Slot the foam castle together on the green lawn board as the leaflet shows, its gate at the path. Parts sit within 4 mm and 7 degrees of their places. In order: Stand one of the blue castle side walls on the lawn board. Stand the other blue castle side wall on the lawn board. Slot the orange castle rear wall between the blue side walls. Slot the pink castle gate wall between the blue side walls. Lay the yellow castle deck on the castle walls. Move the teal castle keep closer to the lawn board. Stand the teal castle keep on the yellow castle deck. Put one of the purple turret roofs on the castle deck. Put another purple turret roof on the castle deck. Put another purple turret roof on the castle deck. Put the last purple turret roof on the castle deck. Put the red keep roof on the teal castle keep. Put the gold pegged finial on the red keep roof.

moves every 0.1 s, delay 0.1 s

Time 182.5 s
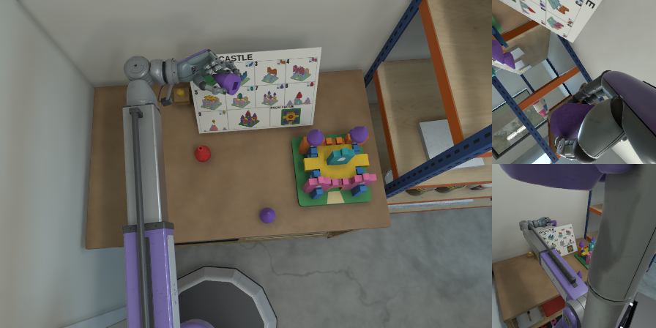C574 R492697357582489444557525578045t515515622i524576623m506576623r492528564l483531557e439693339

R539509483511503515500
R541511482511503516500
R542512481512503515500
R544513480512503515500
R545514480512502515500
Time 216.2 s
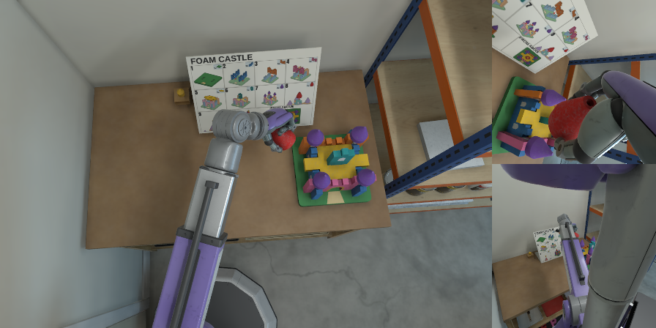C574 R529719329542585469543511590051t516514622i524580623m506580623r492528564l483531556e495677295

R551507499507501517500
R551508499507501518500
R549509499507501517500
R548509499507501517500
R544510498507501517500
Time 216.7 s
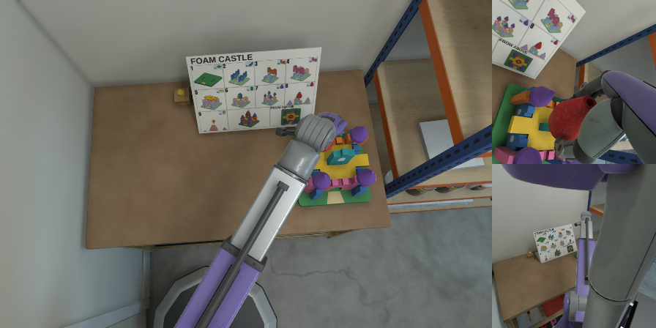C574 R556725329511597480540514590051t516514622i524580623m506580623r492528564l483531556e532677292

R540511498506501516500
R531513499505501513500
R523515499505501511500
R512519499503500507500
R504519499501500503500
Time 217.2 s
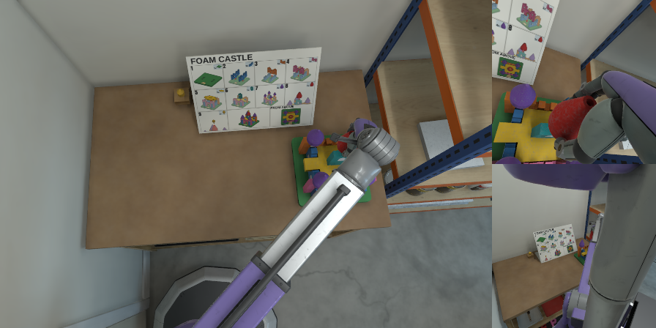C574 R573732328485598490538515591051t515514622i524580623m506580623r492528564l483531556e557684289

R499512499
hold
R499499500
hold
hold
hold
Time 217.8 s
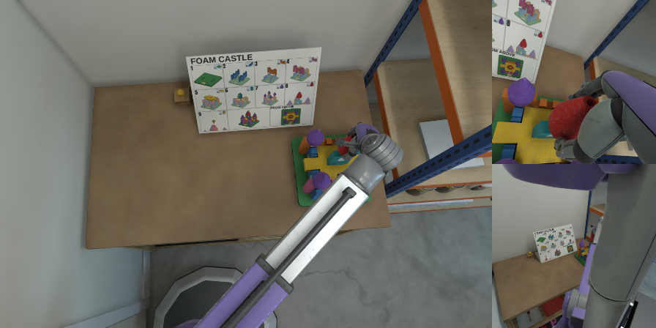C574 R573737329483598491538515591051t516514622i524580623m506580623r492528564l483531556e557687289

R498499499
R497498499
hold
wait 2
R499504500
R499508500
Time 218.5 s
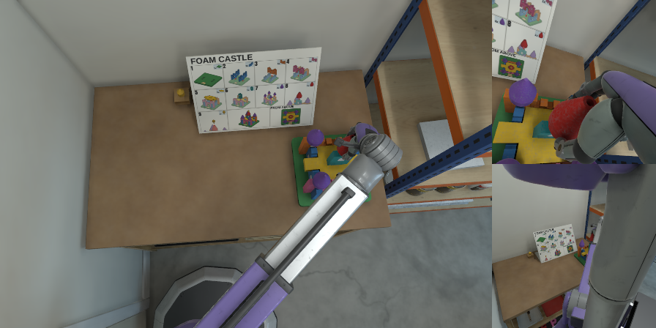C574 R573737328483598491538515591051t516514622i524580623m506580623r492528564l483531556e557688288

R499508500
R499505499
R499502497501501500500
R500501496502501500500
R500501496504500500500
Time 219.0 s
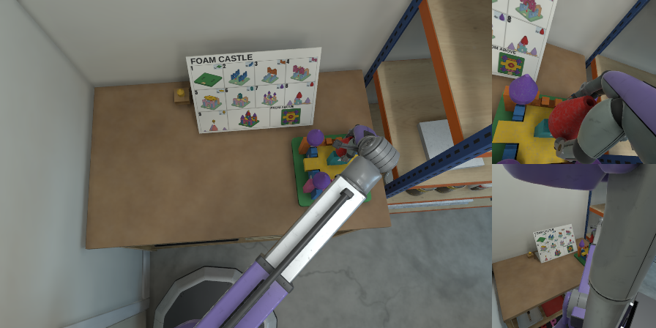C574 R573740328483598492538514591051t516514622i524580623m506580623r492528564l483531556e556690287

R499502497506500500500
R499503498508500501500
R499504498509500501500
R499502499506500500500
R499500499
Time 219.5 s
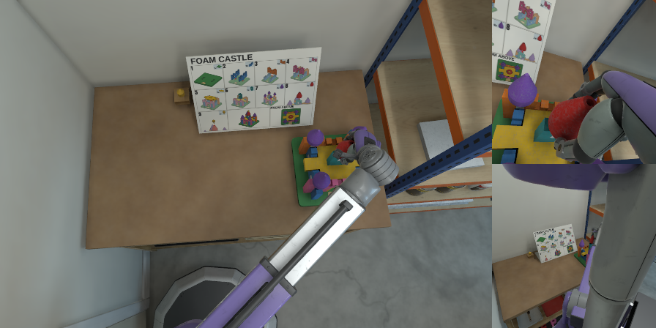C574 R573742327482598504538503592051t515514622i524580623m506580623r492528564l483531556e556695281

hold
hold
R499504499t500506499i499496500m500497500
R499508499t501500500i500501500m500501500r500500499
Rt500499500r500500499
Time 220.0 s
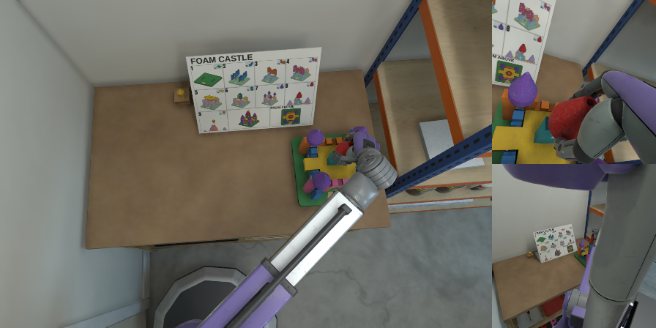C574 R573744327482598505538502592052t516513622i524581623m506581623r492528564l483531556e556697280

Rt500499500r499500500
Rt500499500i500501500m500501500r499500500
Rt500499500r500500499
Rt500495500i500505500m500505500r500500501l500500501
Rt499492500i500508500m500508500r500501506l500500502
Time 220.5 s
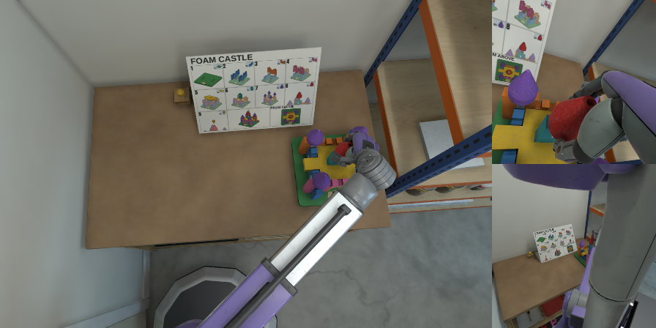C574 R573744327483598505538502592057t516511622i524583623m506583623r492528565l483531556e556697280

Rt499494500l500500507
R499499500r500503507l500501510
R499497500r500502508
R499488500r500501503l500500503
R499478500r500501503l500501502
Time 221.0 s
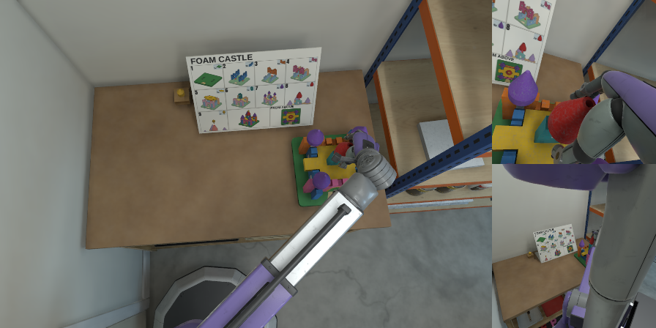C574 R573742327483598505538502592071t515505622i524590623m506590623r491531575l482532566e556695281

R496469501500499499500r500501502l500501505
R491464504500497498500r500501503
R479464510500495497500
R468467516501493496500
R459471520501492495500
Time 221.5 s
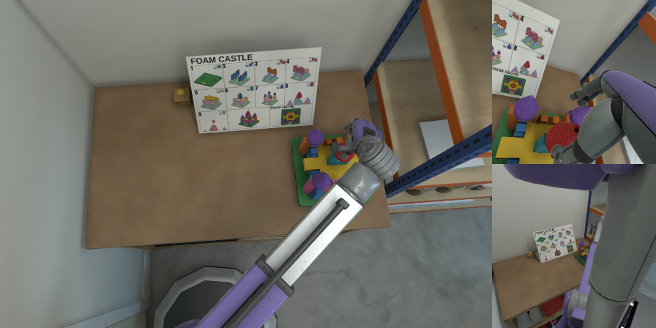C574 R565725332487599504532500595071t515505622i524590623m506590623r491532579l482532570e549680284

R456475522500492495500
R455478523500493495500
R454481523501493496500
R454483523501492496500
R453484524501492495500
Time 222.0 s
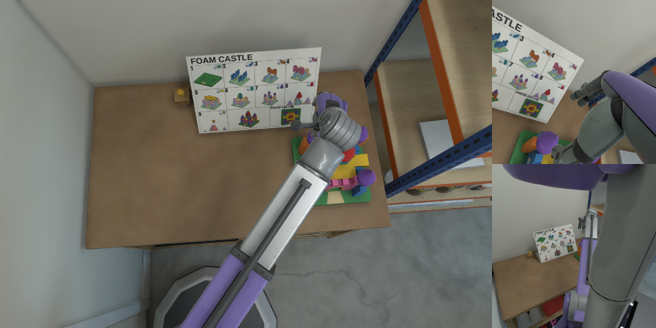C574 R541713344496600503518498598071t515505622i524590623m506590623r491532579l482532570e528671295

R453485524501492495500
R454486523501493496500
R453488523500493496500
R453489523500492496500
R453490523501492496500
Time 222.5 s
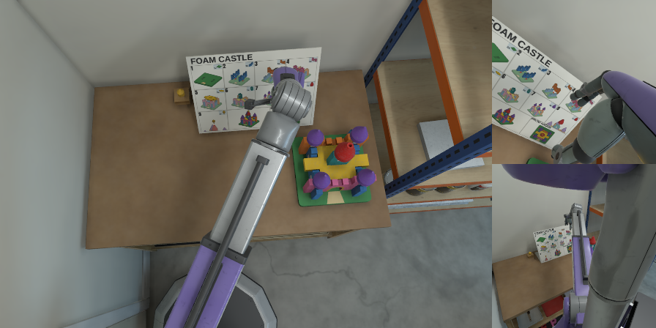C574 R516707358505600503503497600071t515505622i524590623m506590623r491532579l482532570e507665307

R453491524501493496500
R452492524501493495500
R451494524501492495500
R452496523501492496500
R453498523501493496500
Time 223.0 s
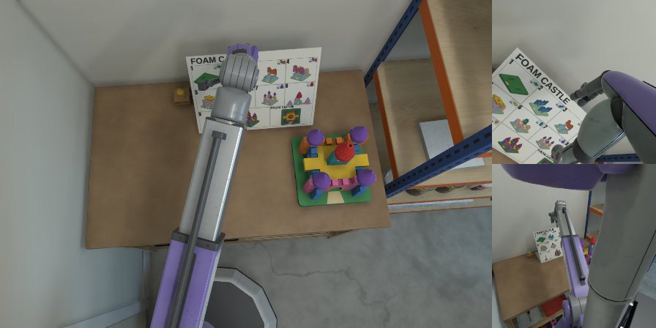C574 R490703372513599505489496599071t515505622i524590623m506590623r491532579l482532570e485662319

R453500524501493495500
R453503524501492495500
R453506523501492495500
R454510522501492496500
R455515522501492496500
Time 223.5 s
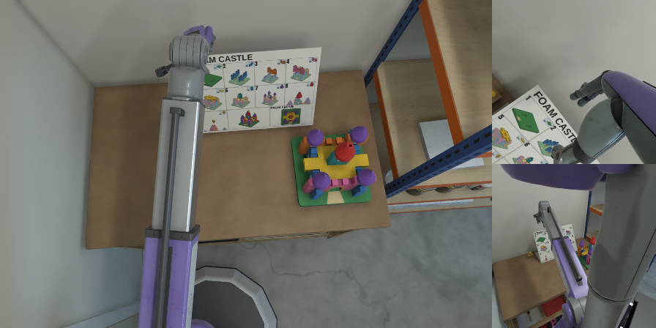C574 R465706386522597509474497597071t515505622i524590623m506590623r491532579l482532570e463664331

R457521521501493496500
R461527519501493496500
R465534517501493496500
R472539513501494497500
R478544510501496497500
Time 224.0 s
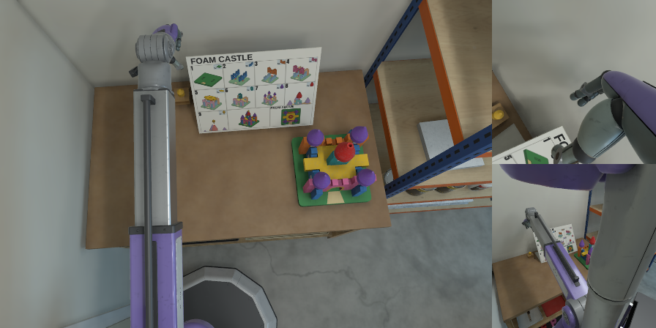C574 R445723397528595513462499592071t515505622i524590623m506590623r491532579l482532570e446679341

R484547507501497498500
R488550505501497499500
R492551503500497499500
R495551501500498499500
R498549500
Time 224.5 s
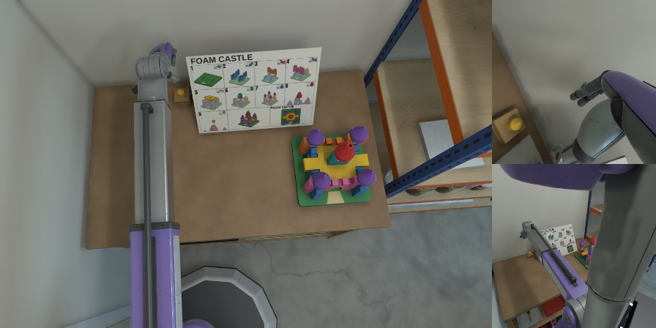C574 R439751400531594514457500590071t515505622i524590623m506590623r491532579l482532570e440703344

R500546500
R500541499
R500534499
R501519499
R501505499
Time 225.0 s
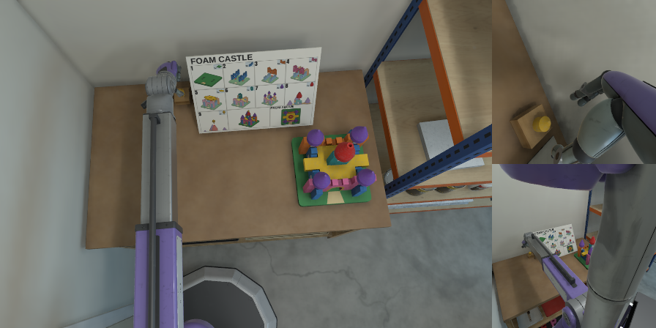C574 R438771401531594514457500590071t515505622i524590623m506590623r491532579l482532570e440720344

hold
hold
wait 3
R502498498
hold
R501499499
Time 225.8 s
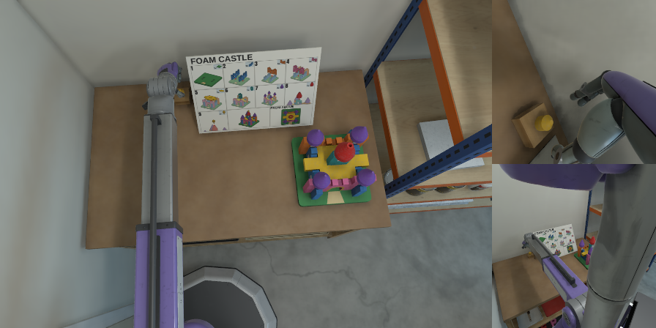C574 R439771400531594515457500590071t515505622i524590623m506590623r491532579l482532570e440720344

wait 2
R501500499t500504500i499497500m500497500
R501502499t500507500i499494500m500493500
R500503499t500510500i500491500m500490500
R500504499t500510500i500490500m500489500
R500504499m500489500
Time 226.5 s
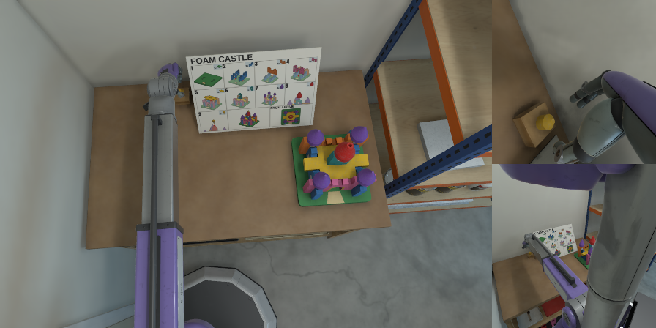C574 R439772400531594514457500590056t515512622i524583623m506582623r491532579l482532570e440722344

R501503499t500505500i500494500m500495500
R501503499t500504500i500495500m500496500
R500504500t500495500i500499500
R500504500t500500499i500497500m500495499r500499498l500500499
R500505499t500498500m500499500r500500499l500500501
